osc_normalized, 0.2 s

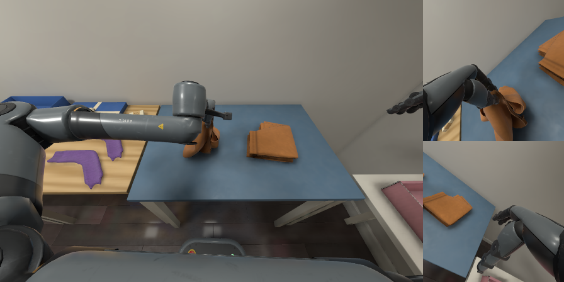R 382 -471 1073, 0 0 -100, 100 0 0, 96, tips 17 -13 122, 29 106 123, 6 107 125, -18 107 121. L 521 26 936, 11 -2 -99, -98 13 -12, 0, tips 15 -39 125, 24 -51 125, 6 -52 126, -13 -48 121. Base. Head 2 50. Camera 127 3 1300, 64 2 -77, 3 -100 0

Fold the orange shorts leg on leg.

[0.000, 0.000, 0.000, 0.000, 0.000, 0.000, -1.00, 0.000, 0.000, 0.000, 0.000, 0.000, 0.000, 0.000, 0.000, 0.000, 0.000, 0.000, 0.000, 0.014, 0.046, 0.133, -0.009, -0.064, -0.051, 1.00, 0.000, 0.000, 0.000, 0.000, 0.000, 0.000, 0.000, 0.000, 0.000, 0.000, 0.000, 0.000, 0.000, 0.000, 0.000, 0.000, 0.000]
